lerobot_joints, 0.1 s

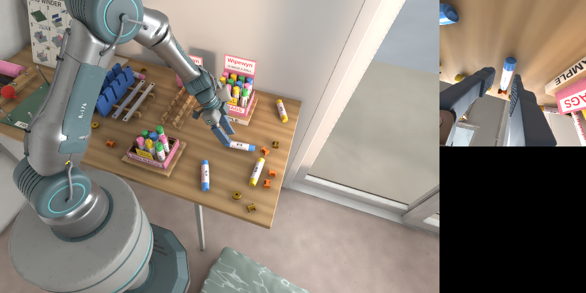R joints 22 34 116 -60 31 116, 488 -299 61, 3 -48 -87, 100 8 -1, 34. Torso joints 124. Base. Camera -125 -458 827, 57 18 -80, 33 -94 2
{"j1.pos": 21.6, "j2.pos": 34.1, "j3.pos": 115.9, "j4.pos": -59.7, "j5.pos": 30.7, "j6.pos": 116.3, "grip.pos": 38, "t1.pos": 124.1, "forward.pos": 0.0, "left.pos": 0.0, "turn_left.pos": 0.0}

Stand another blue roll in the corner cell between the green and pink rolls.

{"j1.pos": 22.6, "j2.pos": 34.6, "j3.pos": 115.7, "j4.pos": -61.5, "j5.pos": 28.7, "j6.pos": 116.1, "grip.pos": 38, "t1.pos": 124.1, "forward.pos": 0.3, "left.pos": -0.1, "turn_left.pos": 0.0}
